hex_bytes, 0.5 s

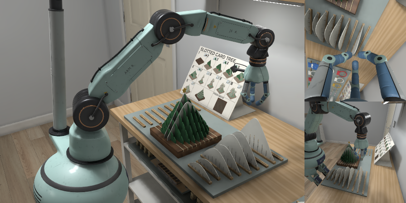R 364 555 1122, -1 100 0, 92 1 38, 19, tips 0 -17 146, 15 9 146, -15 9 146. Base. Camera 797, -2 43 90, 100 5 0

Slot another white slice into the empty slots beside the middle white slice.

7648A09FA7E17FF679DE3800800800800800800800800800800800800
